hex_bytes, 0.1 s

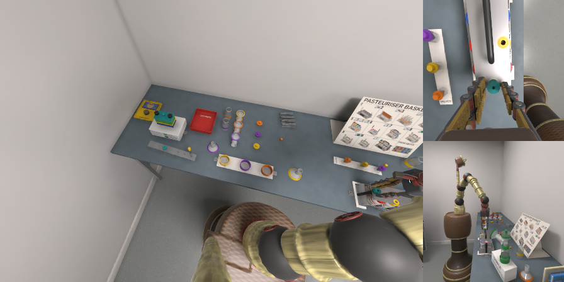R 793 759 142, 1 100 0, -28 0 -96, 34. Base. Camera 893, 0 88 47, 100 0 0

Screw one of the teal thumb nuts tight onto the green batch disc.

8008008008067FD560BE5800800800
